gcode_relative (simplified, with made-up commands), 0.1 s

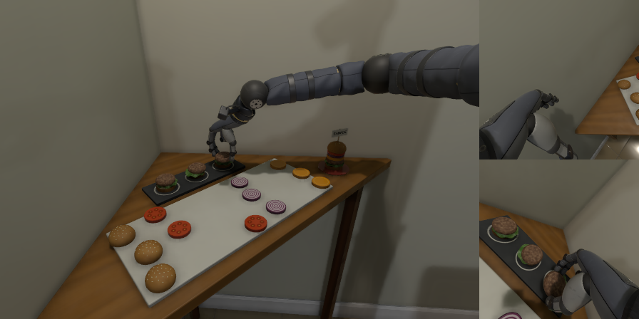R 647 -389 65, 0 1 -100, 97 -24 0, 48, tips 15 12 124, 24 74 126, 6 76 125, -10 41 62, -21 39 56. L 586 228 325, 0 0 -100, -100 0 0, 96, tips 15 12 123, 21 -106 124, 4 -106 125, -13 -107 122, -28 -104 102. Camera 292 272 443, 36 -80 -47, -91 -40 -1

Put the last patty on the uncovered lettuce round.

T1 G91 G1 X2.4 Y-3.9 Z-4.3 A0.0 B0.0 C0.0 S33.0
